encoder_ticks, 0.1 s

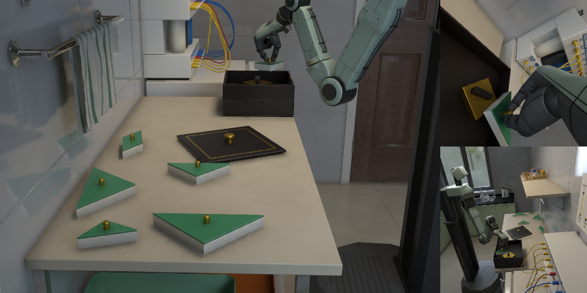R joints 42 19 133 -3 -109 -34, 445 -352 979, -13 -38 -92, 95 -32 0, 1, tips 19 41 148, 22 68 150, 8 54 76, -13 52 68. Torso joints 572. Base. Camera 415 1610 1332, 10 -93 -34, -99 -11 0
2523,2265,3558,2010,810,1667,1,19,41,148,22,68,150,8,54,76,-13,52,68,572,0,0,2048

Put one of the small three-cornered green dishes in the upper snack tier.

2543,2264,3546,2002,825,1663,0,20,50,146,23,59,147,8,54,76,-13,51,68,572,0,0,2048
